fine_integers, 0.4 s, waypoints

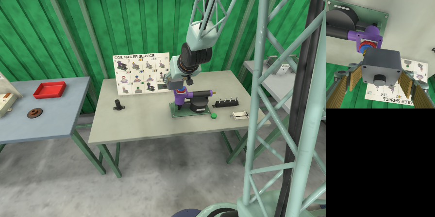R 760 40 290, 62 7 -78, -9 100 2, 87. Camera 59 200 815, 67 -9 -73, -13 -99 0
75993,4037,29027,-1049,24679,601,8700

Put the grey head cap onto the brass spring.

77543,-778,27855,51,24641,45,7628
